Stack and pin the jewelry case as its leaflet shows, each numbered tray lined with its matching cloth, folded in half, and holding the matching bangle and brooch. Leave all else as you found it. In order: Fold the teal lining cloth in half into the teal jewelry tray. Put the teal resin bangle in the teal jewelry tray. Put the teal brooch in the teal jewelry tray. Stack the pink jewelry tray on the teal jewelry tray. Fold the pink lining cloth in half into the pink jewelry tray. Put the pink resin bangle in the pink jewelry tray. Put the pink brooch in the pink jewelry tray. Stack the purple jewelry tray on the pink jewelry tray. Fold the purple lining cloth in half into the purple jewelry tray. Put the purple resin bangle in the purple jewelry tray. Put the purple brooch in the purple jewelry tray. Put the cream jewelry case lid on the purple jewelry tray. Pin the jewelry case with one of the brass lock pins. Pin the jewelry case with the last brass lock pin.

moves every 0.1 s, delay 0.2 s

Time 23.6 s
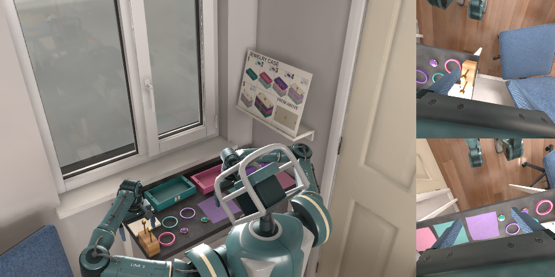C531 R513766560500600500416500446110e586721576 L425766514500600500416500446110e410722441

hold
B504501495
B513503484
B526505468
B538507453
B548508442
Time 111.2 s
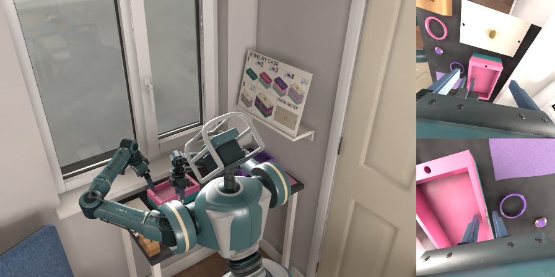C531 R456796603500600500561500421030e528754622 L421765593520597515439500579110e387730515

R507478496500497500507e505476506
R512483494500495500500e510477507
R516488493500494500500e511481506
R513493494500495500500e509490504
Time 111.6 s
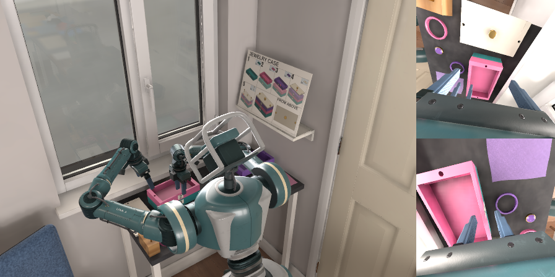C531 R459786601500600500564500423040e530745624 L421765593520597515439500579110e387730515

R507497497e505496502
R502499499
hold
hold
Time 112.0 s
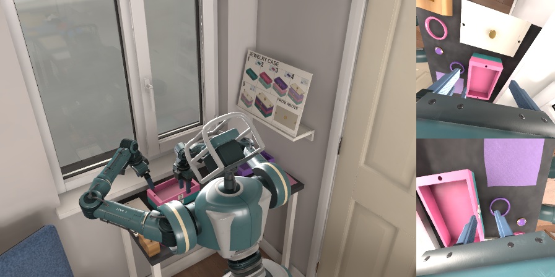C531 R463784600500600500567500426040e533742625 L421765593520597515439500579110e387730515

hold
B500500496
B498501485
B496502470
B495504455
B494504443
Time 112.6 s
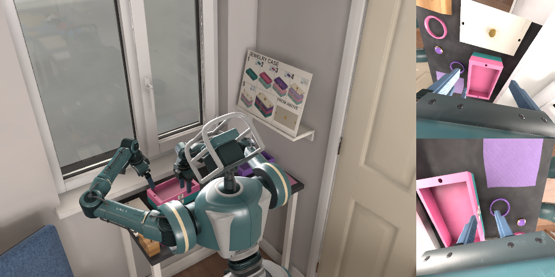C531 R465784601500600500565500424040e538742623 L423765595521597515442500581110e387730520

B493505435
B493505431
B493505431
B493505435
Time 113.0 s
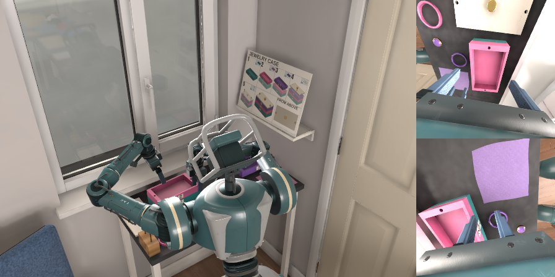C531 R479784605500600500553500415040e553742617 L437765605522597511455500589110e390730534

B493505443
B495504455
B497502469
B499501484
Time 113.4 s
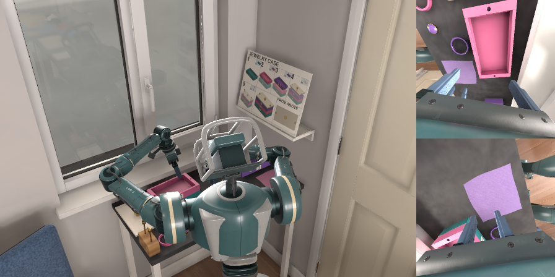C531 R500784606500600500534500406040e575742601 L458765615524597506474500597110e398730558

hold
hold
hold
R500500500
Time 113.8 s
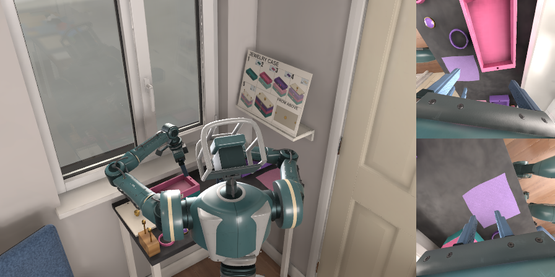C531 R504784606500600500530500404040e578742599 L463765617525597505479500598110e399730561

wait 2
R502501501
R505502503500499499503 L501501499500499500493
R513504507501498498500 L504504497500498501500
R521507512502497498507 L506506495500497502492
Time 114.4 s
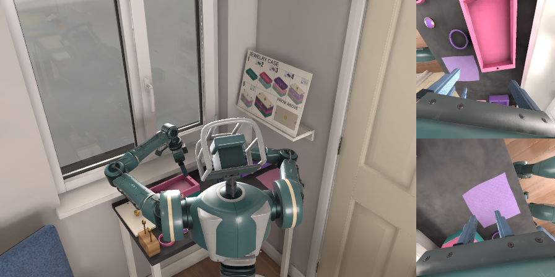C531 R504785606500600500530500405040e578742599 L463765617525597505478500598109e399730560

R527509515502496497500 L507507493500497502500
R529509515501496497503 L507508493500496502494
R529509516501496497500 L507509493500496502500
R529510517502496496504 L508508493500496502493
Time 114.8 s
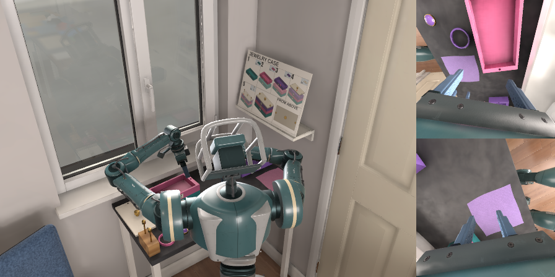C531 R514788611504600503535501406050e587743597 L465768615522597507474499597092e399731561

R528510516502496496500 L508508493500496502500
R528510516502496496503 L508508493500496502493
R529509516502496497500 L507508493500495502500
R529509517502496497503 L507508493500495502494
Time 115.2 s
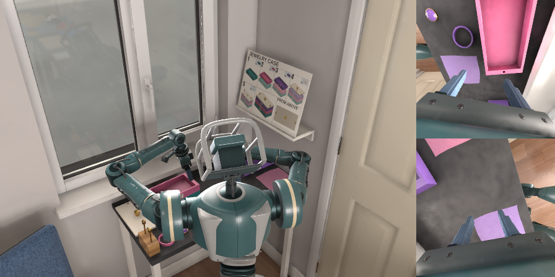C531 R526792618509599505540501408057e595744595 L469771612518598508468498595079e400731562

R529509516502496496500 L508508493500496502500
R528509516502496496504 L508508493500496502493
R529508517502497496500 L507509492499496503500
R529508518503498495503 L507509491498496503494
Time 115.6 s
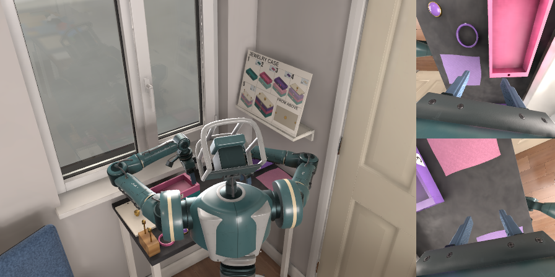C531 R539796625514599509546501411063e602744592 L472775609515598509462497592066e401732563

R528508518503497495500 L507510490497496504500
R528508518503497495503 L507510490497495504494
R529508518502498495500 L507510490497495504500
R529508517502498495504 L507510490497496504493
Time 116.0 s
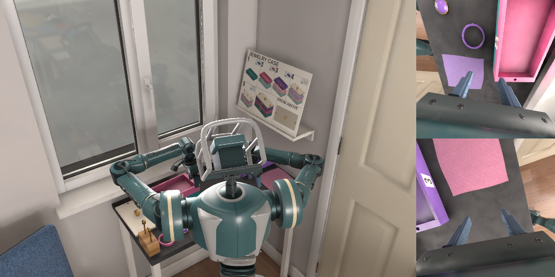C531 R551799633520597513550501413070e607745589 L475779604509599507456498590053e404732566

R528507517503498495500 L508510490497496504500
R528508517503498495500 L508510490497496504497e509498507
R523512514502498496500 L507510491497496503500
R516514510502498497500 L506508492498497502500
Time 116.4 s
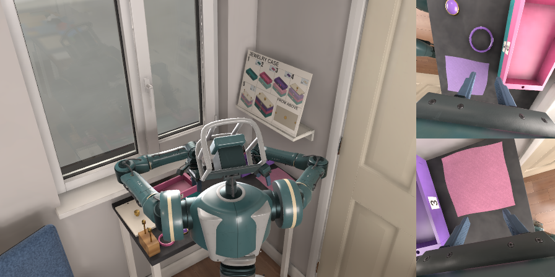C531 R564803641527595517553500415074e610745587 L479783600503600503450499587040e408732569

R508510506 L505506495
R503506502
hold
R500501500 L500500500
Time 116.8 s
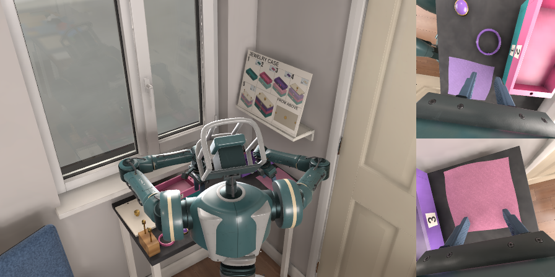C531 R570807645530593520555500416074e611746586 L481786597500600500447500585040e410733570

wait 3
R500501500
hold
hold
R500501501
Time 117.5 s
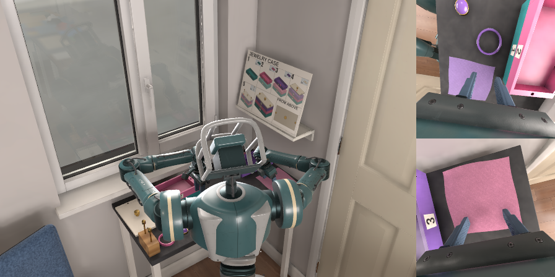C531 R570808645530593520555500416074e611747586 L481786597500600500447500585040e410733570

hold
R501501500
R501501500
hold
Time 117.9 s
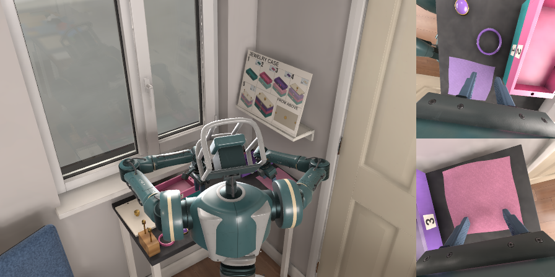C531 R570809645530593520555500416074e611747586 L481786597500600500447500585040e410733570

R500501500
R500501500
hold
hold
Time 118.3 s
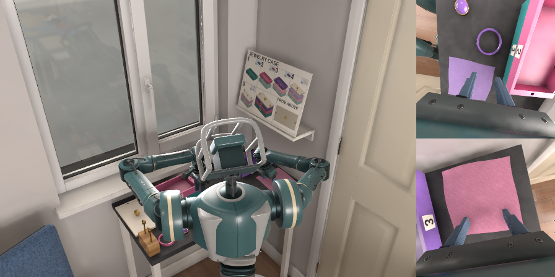C531 R571809645530593520555500416074e611747586 L481786597500600500447500585040e410733570

hold
R500501500
hold
R500501500
R501501501
hold
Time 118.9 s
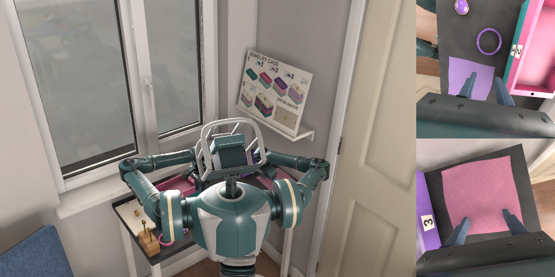C531 R571809645530593520555500416074e611747586 L481786597500600500447500585040e410733570

R500501500
R500501500
R500502500
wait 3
R499502499
R497502498
R494502496
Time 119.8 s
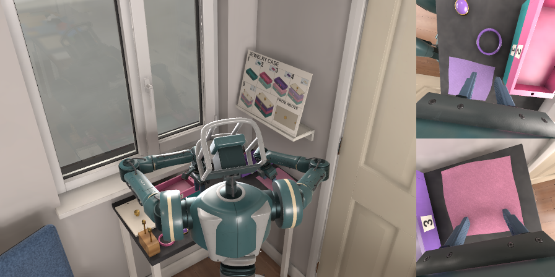C531 R571810645530593520555500416074e611747586 L481786597500600500447500585040e410733570

R490503493
R489504492
R489505492
R488506492
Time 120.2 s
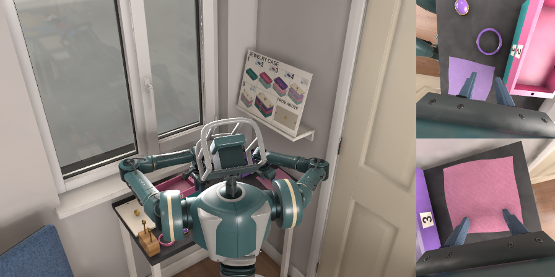C531 R568810643531593520555500416074e610748587 L481786597500600500447500585040e410733570

R487507491
R486507491
R486508490
R486508490
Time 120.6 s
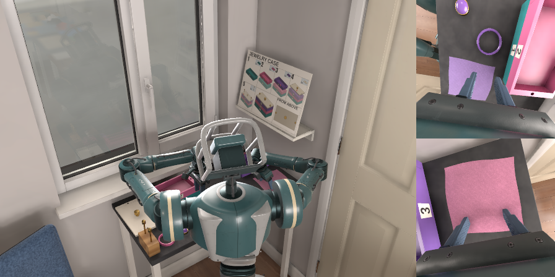C531 R564810641531593520555500416074e609748588 L481786597500600501447500585040e410733570

R486508490
R485508490
R485509489
R485509489
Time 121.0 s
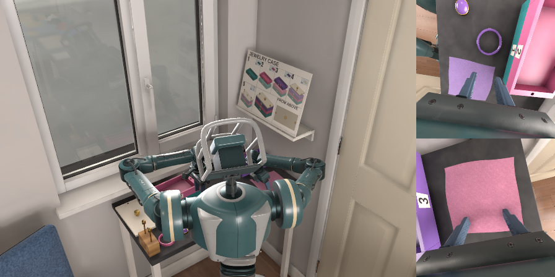C531 R560810638532593521555500416074e606749589 L481786597500600500447500585040e410733570

R485509489
R485509489
R485509489
R485509489
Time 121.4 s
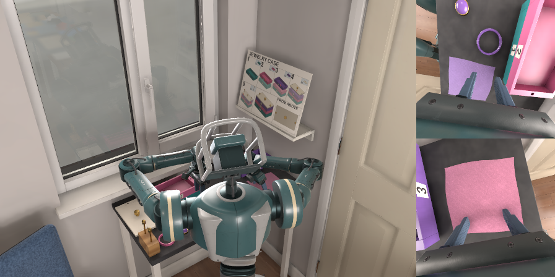C531 R555810635532593521555500416074e604749590 L481786597500600501447500585040e410733570

R485509489
R484509488
R484509488
R485509489
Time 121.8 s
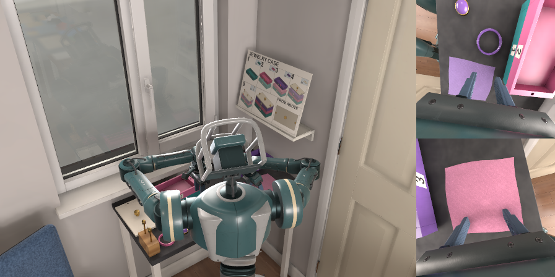C531 R551810632532593521555500416074e601750591 L481786597500600501447500585040e410733570

R485509489
R485509489
R485509489
R485509488
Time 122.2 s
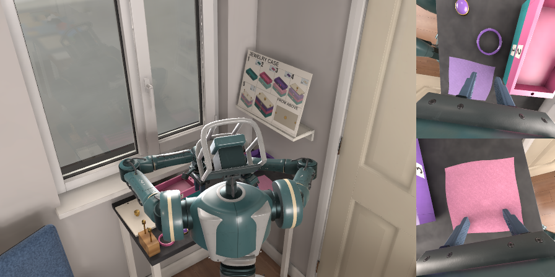C531 R546810629532593521555500416074e599751592 L481786597500600501447500585040e410733570

R484509488
R485509489
R485509489
R485509488
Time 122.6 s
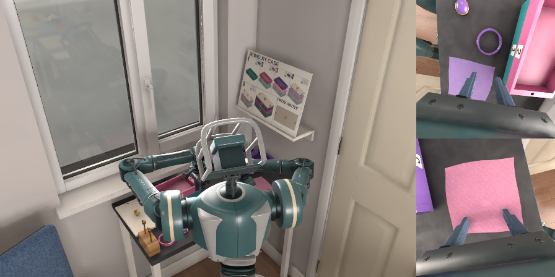C531 R542810626532592521555500416074e596751593 L481786597500600501447500585040e410733570

R485509488
R486509489
R488509491
R491508493
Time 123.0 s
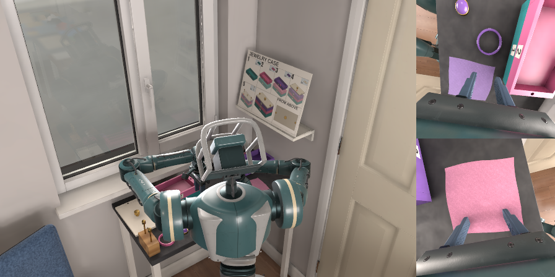C531 R536810623532592521555500416074e592752594 L481786597500600501447500585040e410733570

hold
R496508496
R496508496
hold
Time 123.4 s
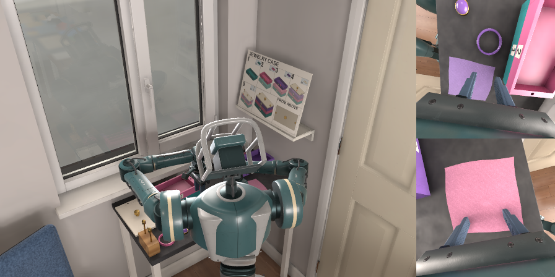C531 R534810621531593521555500416074e591753595 L481786597500600500447500585040e410733570

hold
R497506497 L502501501
R498503497498501502496 L504502502
R501495499 L512504504
R506488502499501503491 L519506507499500500500
R511487506499501504500 L525507510
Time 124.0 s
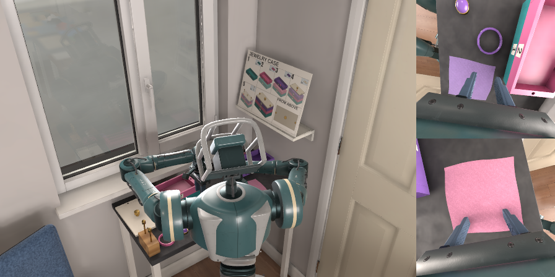C531 R534810621531593520555500416074e591753595 L482787598500600500447500585040e411733571

R514493507497501505487 L528507512500501500500
R515497508497502506500 L529508513
R516498508497502506494 L530508513500501500500
R516499508497501506500 L530508513500502500500
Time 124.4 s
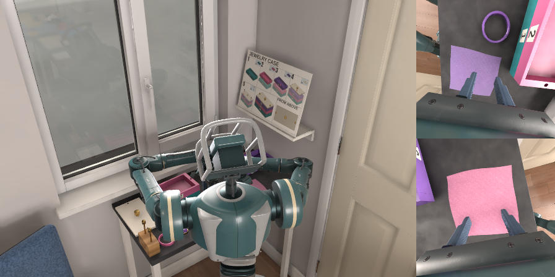C531 R539805623525595516553500415061e598751592 L493790602500600499448500585040e424735578

R516499508496501506496 L530508513e529501509
R516499508496502505500 L530508513501501500500
R516499508497502505495 L529508514501501500500
R515500508497502506500 L529508513
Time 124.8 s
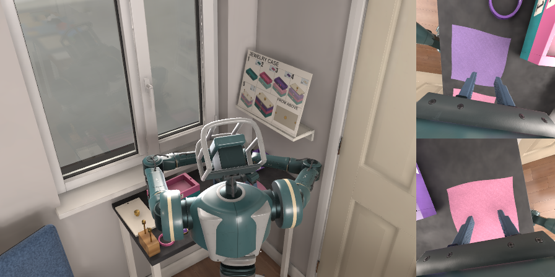C531 R546805627517598510551500414053e606750589 L507793608500600499450501586040e438736583

R516499508497502506496 L529508513500501500500
R515500507496501506500 L529509513
R514501507496501506496 L528511513501501499500
R511502507496501506500 L525513512501501499500
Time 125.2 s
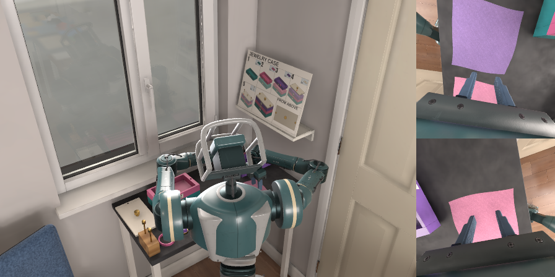C531 R552804630510599506549500413044e610750586 L518796613499600499451500587040e449738584

R509503506496500506500 L521514511
R505502504498500505500 L514510507
R503501501 L507505504
hold
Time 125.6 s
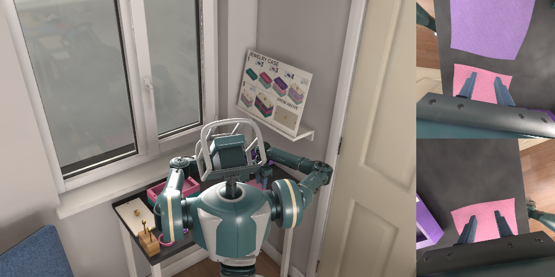C531 R557805633499600499548500412040e614751583 L530802618500600499452501588040e463742584

hold
R500501501499500500500
hold
R500500500500500500500
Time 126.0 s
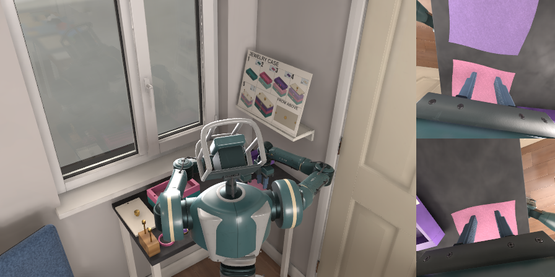C531 R558805633498600499548500412040e615751583 L531803619500600500452500587040e464743584

hold
hold
L501501500
R500501501 L501502500
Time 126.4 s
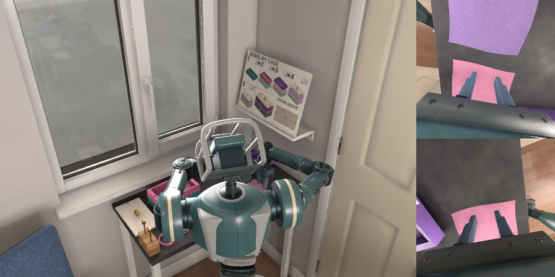C531 R558805633498600499548500412040e614751583 L530803619500600500452500588040e464743584

R500503501 L500504499
R500505502500500499500 L500507499
R500506502501500499500 L500509499e501500500
R500506502 L501509499e500500499
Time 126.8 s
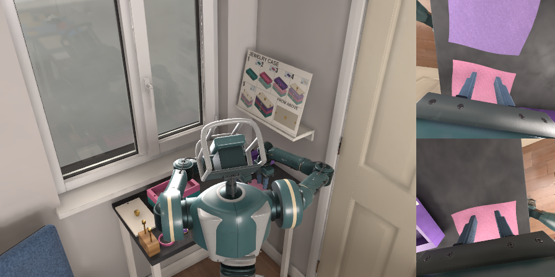C531 R558806634499600499548499412040e614751583 L531805619500600500452500587040e464744584

R501506502 L501508498
R501505502500500499500 L500508498
R500504502 L500505499
L500502500
